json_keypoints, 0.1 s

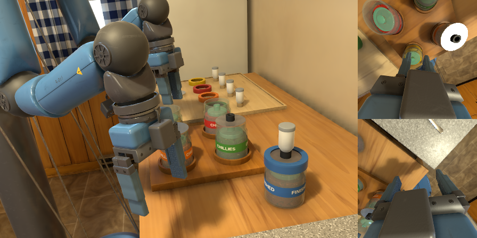R 370 -430 125, 11 -8 -99, -60 -80 0, 94. L 399 -83 157, 9 -8 -99, -60 -80 1, 33. Base. Camera 416 -826 410, -1 92 -39, 99 -4 -10
{"right": {"points": [356.7, -419.8, 244.1, 404.4, -384.2, 125.3, 336.2, -475.5, 125.3]}, "left": {"points": [388.4, -73.4, 276.5, 383.2, -103.8, 157.6, 415.2, -61.6, 157.2]}, "base": [0.0, 0.0, 0.000]}

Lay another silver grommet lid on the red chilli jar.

{"right": {"points": [356.8, -420.3, 243.7, 404.6, -384.8, 124.9, 336.3, -476.1, 124.9]}, "left": {"points": [389.4, -23.8, 266.4, 387.5, -53.3, 147.1, 413.7, -7.2, 147.1]}}
